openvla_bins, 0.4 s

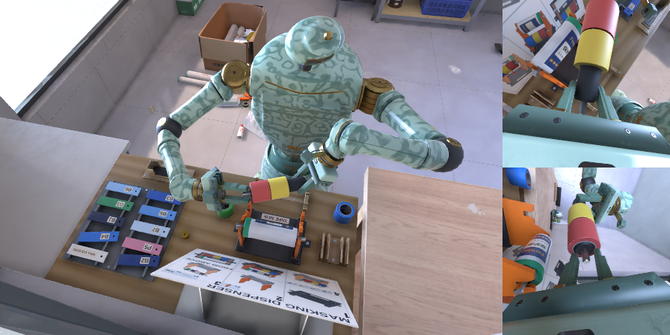R -19 76 855, 93 6 -37, -12 -89 -44, 29. L 141 47 871, -46 58 67, -20 -80 56, 36. Base. Camera 956, -3 -57 -82

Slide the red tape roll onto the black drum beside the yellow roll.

128 128 128 128 128 128 0 128 128 128 128 128 128 61 128 128 128
